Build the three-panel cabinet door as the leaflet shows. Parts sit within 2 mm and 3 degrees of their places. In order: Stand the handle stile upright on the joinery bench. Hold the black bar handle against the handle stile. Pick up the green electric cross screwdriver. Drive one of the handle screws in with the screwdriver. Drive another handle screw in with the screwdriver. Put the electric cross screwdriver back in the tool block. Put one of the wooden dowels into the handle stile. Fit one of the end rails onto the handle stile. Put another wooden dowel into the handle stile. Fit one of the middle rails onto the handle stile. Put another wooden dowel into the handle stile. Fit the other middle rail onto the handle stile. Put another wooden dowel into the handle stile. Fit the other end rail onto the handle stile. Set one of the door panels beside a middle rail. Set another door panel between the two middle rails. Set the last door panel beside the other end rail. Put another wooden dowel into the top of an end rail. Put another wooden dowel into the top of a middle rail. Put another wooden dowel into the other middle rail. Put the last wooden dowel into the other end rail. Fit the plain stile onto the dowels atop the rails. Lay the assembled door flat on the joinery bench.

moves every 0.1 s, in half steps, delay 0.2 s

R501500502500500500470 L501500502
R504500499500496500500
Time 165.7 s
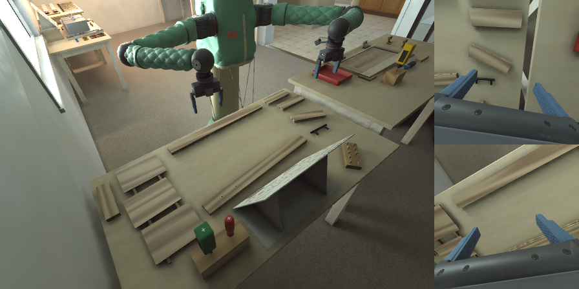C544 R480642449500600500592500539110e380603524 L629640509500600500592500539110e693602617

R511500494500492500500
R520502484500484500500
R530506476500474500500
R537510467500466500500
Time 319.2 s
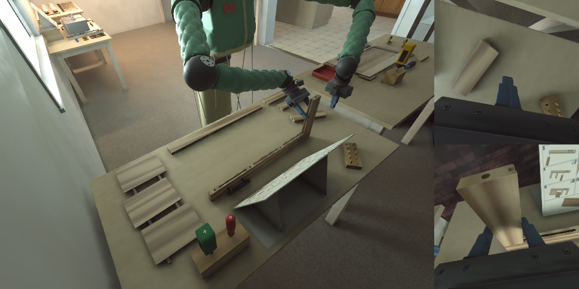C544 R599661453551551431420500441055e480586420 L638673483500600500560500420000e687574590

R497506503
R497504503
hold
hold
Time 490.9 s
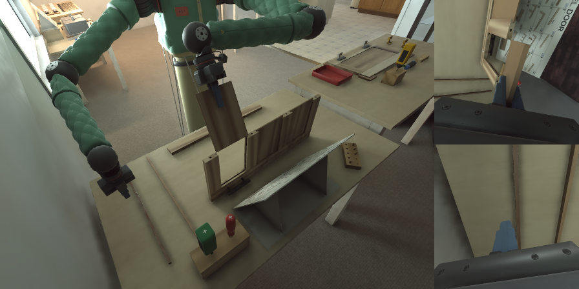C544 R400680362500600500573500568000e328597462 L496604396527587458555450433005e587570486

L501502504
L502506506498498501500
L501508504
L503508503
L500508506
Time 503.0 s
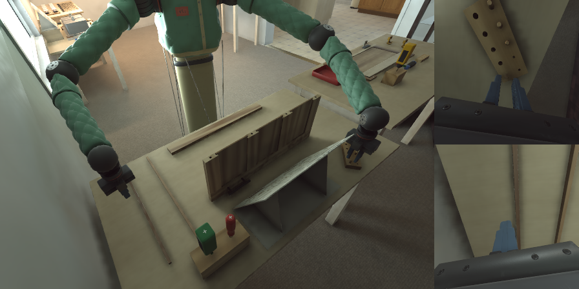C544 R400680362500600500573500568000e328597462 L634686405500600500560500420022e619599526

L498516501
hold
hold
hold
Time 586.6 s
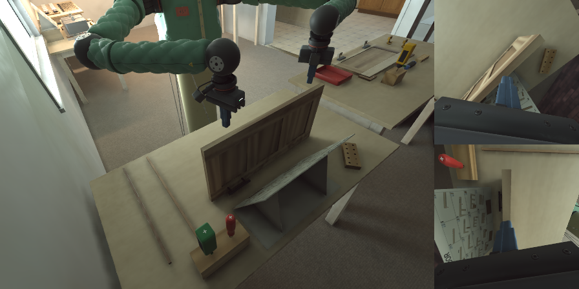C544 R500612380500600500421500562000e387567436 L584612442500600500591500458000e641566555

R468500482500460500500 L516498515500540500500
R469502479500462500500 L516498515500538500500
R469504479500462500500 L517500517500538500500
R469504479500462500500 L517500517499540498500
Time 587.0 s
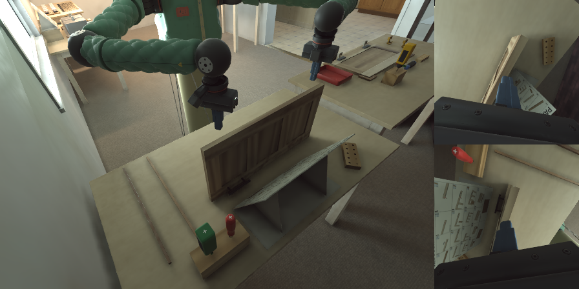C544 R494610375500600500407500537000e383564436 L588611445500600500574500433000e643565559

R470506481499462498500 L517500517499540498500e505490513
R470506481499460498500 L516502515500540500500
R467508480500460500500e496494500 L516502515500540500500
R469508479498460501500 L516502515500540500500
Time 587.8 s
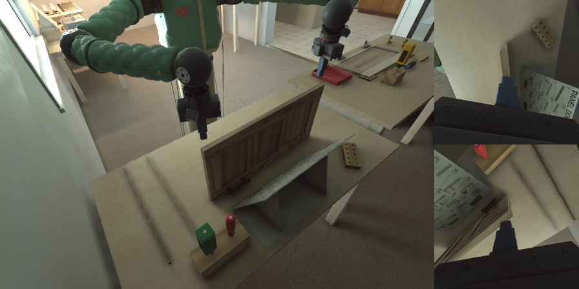C544 R482612367500600500402500481000e377563437 L596610451500600500527500404000e645563567

R473522484500460500500 L517506517500540500500
R475526486500462500500 L516504515499540498500
R483532489499470498500 L514504516499540498500
R490540495499478498500 L516506515500540500500
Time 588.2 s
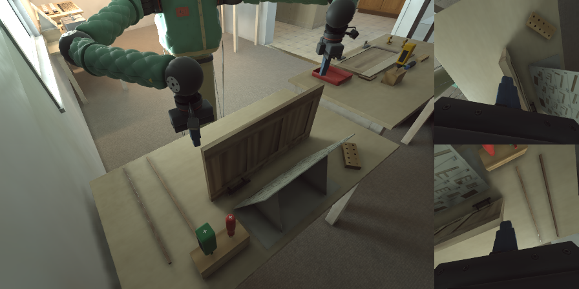C544 R477615363500600500411500455000e375565437 L600611454499600500497500400000e646563572

R496544501500488500500e511514500 L516508515500540500500
R500546506 L516510515500540500500
R502538506 L514510516500540500500
R500526504 L514512516500540500500
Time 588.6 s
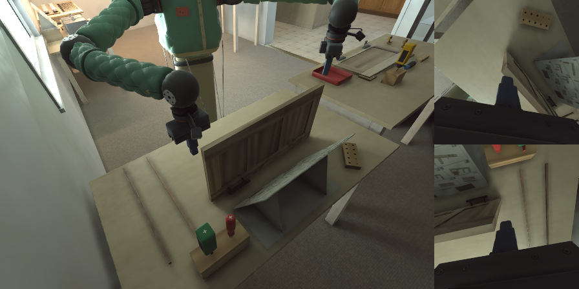C544 R475623361500600500420500440000e375568438 L604612457500600500469500405000e647562576

R499510503 L514510514500540500500
L514512514500540500500
L513516512499538498500
L510520511499538498500
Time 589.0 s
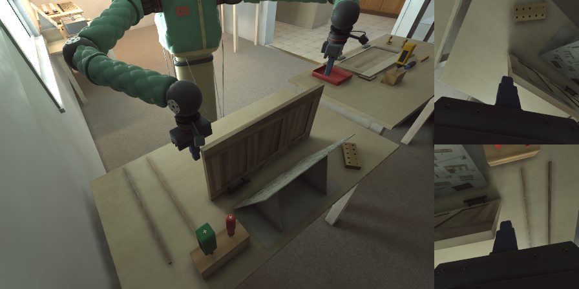C544 R476628361500600500420500440000e375570438 L607614460499600500443500418000e648562580

L507526508500532500500
L502534506500524500500
L498542501500512500500
L494544500e498508490
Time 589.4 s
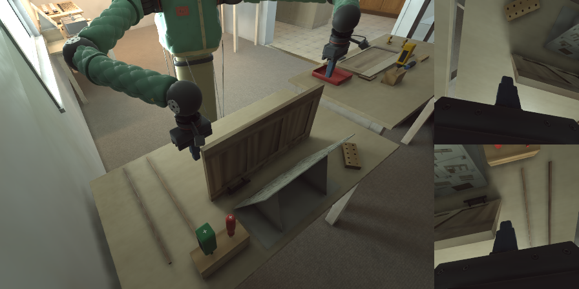C544 R476628361500600500420500440000e375570438 L610618462500600500423500436000e648563582

L494538500500502500500
L494524500
R496500501
L496504501
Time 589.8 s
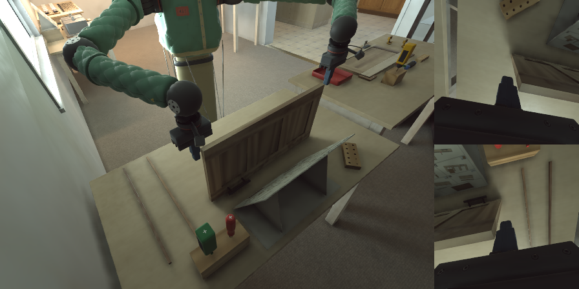C544 R476628361500600500420500440000e375570438 L610627462499600500420500440000e648564582

hold
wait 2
R500502504 L496500500
R502500506 L490500497
R505500507 L487500494
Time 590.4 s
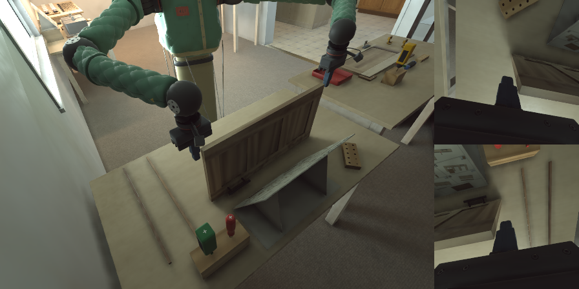C544 R476628361500600500420500440000e375570438 L610628462499600500420500440000e648565582

R505500509 L483500494
R507502512 L483500494
R509500514 L483500494
R509500514 L487500494
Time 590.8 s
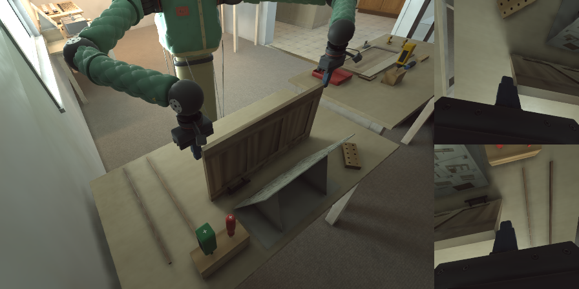C544 R477628362500600500420500440000e376570438 L608628460499600500420500440000e648565580

R509500512 L488500496
R508502510 L488500496
R509502512
L488500496498500501500
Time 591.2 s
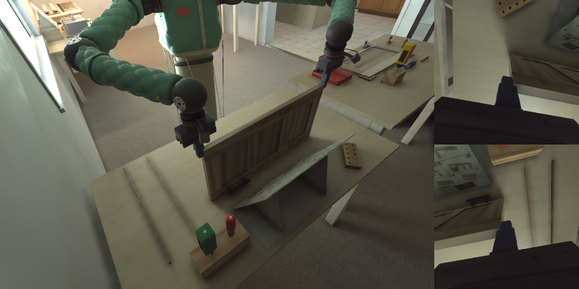C544 R478628364499600500420499441000e376570438 L606628459500600500420500440000e647566578

hold
hold
R502502518 L482500502
R495502527 L474500512
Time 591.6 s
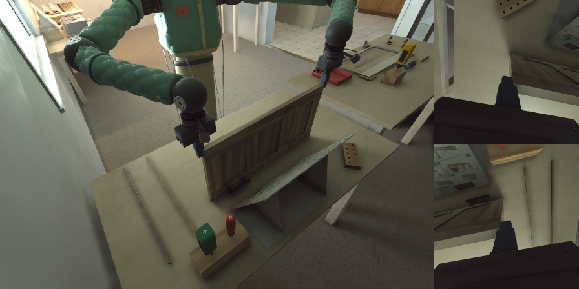C544 R478628364499600499420499441000e376570438 L606628460501600501420501440000e647566578

R484502542 L463502527
R476504556 L453504541
R463510573e443506513 L442508556
R456514582 L435514567
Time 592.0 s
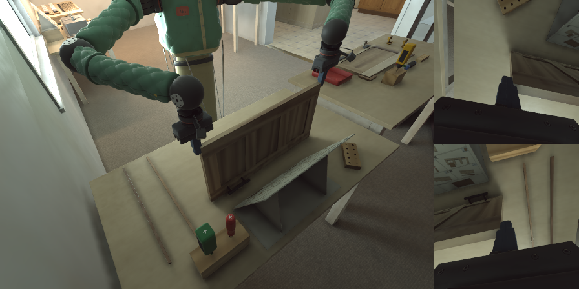C544 R475628368499600499420498441000e372571439 L603628464501600500420501440000e648565580

R450524589 L429524573
R447532594 L426532576
R447542594 L426542576e500502523
R450548591 L427550574e501502521
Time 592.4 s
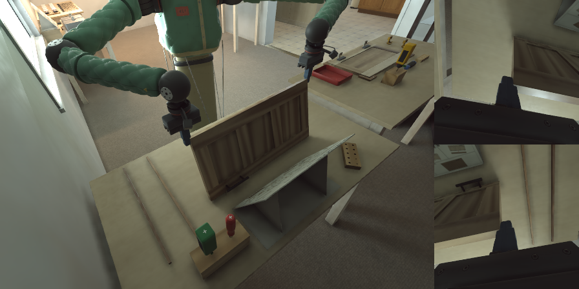C544 R464632383499600499419499441000e356572443 L592631479501600500420501440000e649565589

R453558586 L430558571
R456564582 L435564567
R460572577 L437572562
R461580574e452530533 L441580558
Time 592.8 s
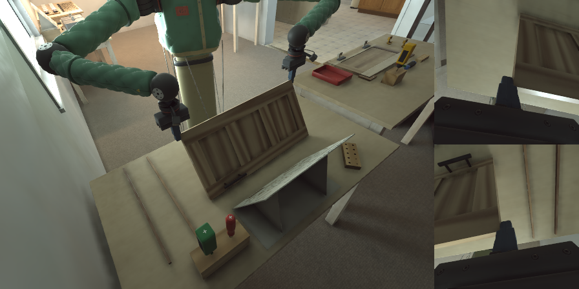C544 R452641399499600499419499441000e339577450 L580641495501600500420501440000e649565597

R466582570e462528529 L445582552
R469584567e467530527 L449584551
R475590560 L453590545
R478596555 L457596539
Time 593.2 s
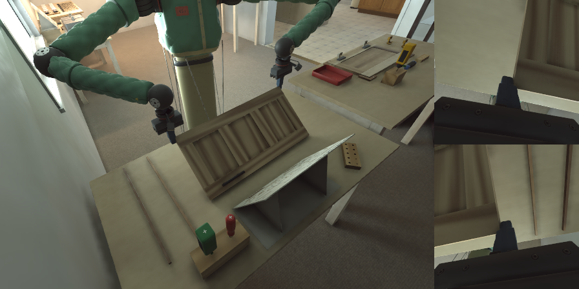C544 R442658412499600499419499441000e328582457 L571658507501600500420501440000e649568599

R485594546 L464594530
R489590538 L468590523
R495582532 L474582516e491536469
R499572526 L478574510
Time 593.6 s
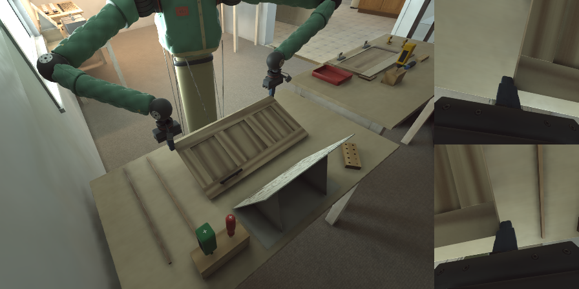C544 R436677420499600499419499441000e323590463 L564677515501600500420501440000e648575597

R503562520 L482562504
R506550517 L485550501
R507538514 L487538499
R509530514 L489530498
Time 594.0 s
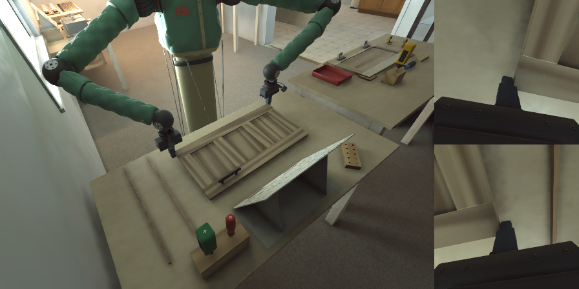C544 R434691423499600499419499441000e323596465 L562691518501600500420501440000e646582594

R510520511 L490518495
R510512511 L490510495
R507502508 L492502496
R504500505 L495498498
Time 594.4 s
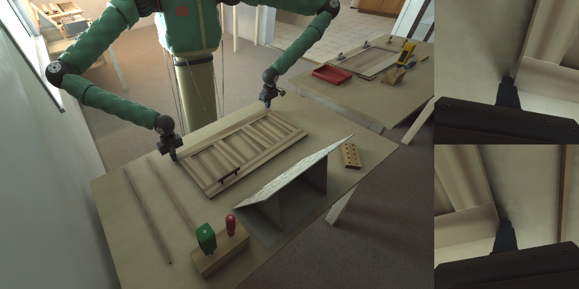C544 R434697423499600499419499441000e324599466 L562697519501600501420501440000e645585592

R501498504 L498498501
R498498501 L501498504
R492498496 L507496506
R486498492 L514496510
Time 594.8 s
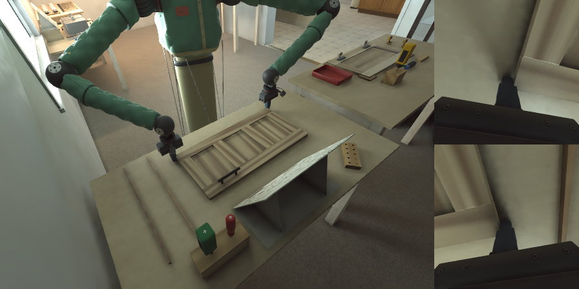C544 R434698423499600500420499440000e324600466 L562698519500600500420500440000e645585592

R481490488e493486498 L520490514
R477476485 L521476518
R477452485 L520452518
R481438488 L517438517
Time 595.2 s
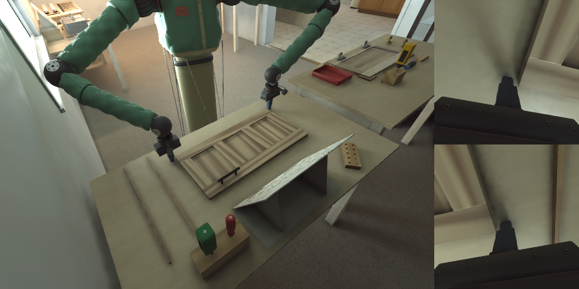C544 R431696421500600500420500440000e323598466 L565696521500600500420500440000e646583596

R486454492 L510456511
R495482498
R498500501 L500500500
hold
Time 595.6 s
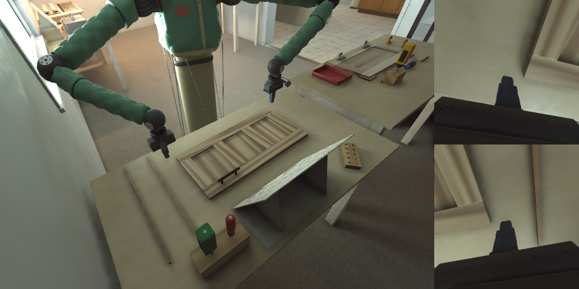C544 R428686419500600500420500440000e319593467 L568686524500600500420500440000e648575603

hold
L499500503
R498494501500500500540 L501492502500500500540
R496480500500500500540 L501478504500500500540
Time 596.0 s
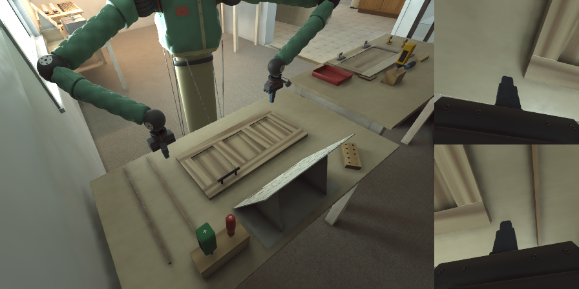C544 R428686419500600500420500440000e319593467 L568686523500600500420500440000e648575603

R492456496500500500540 L505456507500500500540
R487430494499500498540 L508432510500500500540
R486414490499500498540 L513416512500500500540
R486410490500500500540e483458500 L513410512500500500540
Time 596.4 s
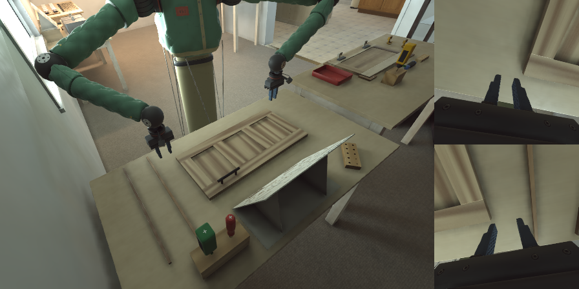C544 R427680418500600500420500440050e317591467 L569680524500600500420500440034e648573605

R486424492501500502531e489462498 L510422511500500500540
R492440495 L507442508500500500529
R493470498 L504470505
R496486500
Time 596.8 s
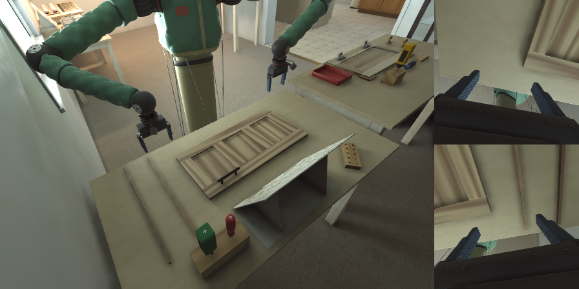C544 R425663416500600500420500440110e313582468 L572663526500600500420500440110e648563615

hold
hold
L499500503
hold
